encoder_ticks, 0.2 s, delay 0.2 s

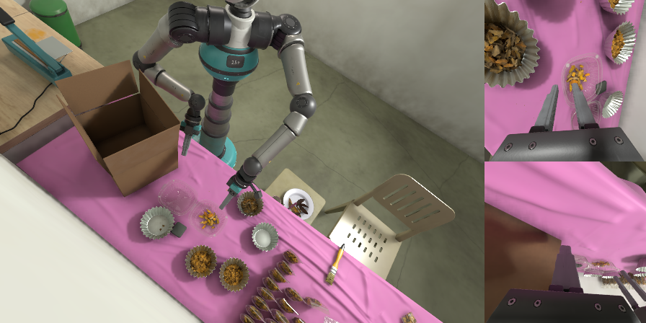R joints -25 35 -38 129 -30 -77 77, 250 -190 56, 59 -25 -77, 39 92 0, 0. L joints 78 9 -124 65 88 -27 -74, 506 -49 67, 28 -36 -89, 61 -65 45, 28. Torso joints 302. Camera 799 -243 1013, -44 28 -86, 18 96 22
1761,2441,1621,3517,1703,1177,2925,0,2938,2148,643,2782,3051,1745,1202,28,302

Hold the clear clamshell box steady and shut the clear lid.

1761,2441,1620,3517,1703,1177,2925,3,2904,2127,658,2726,3070,1748,1159,28,302
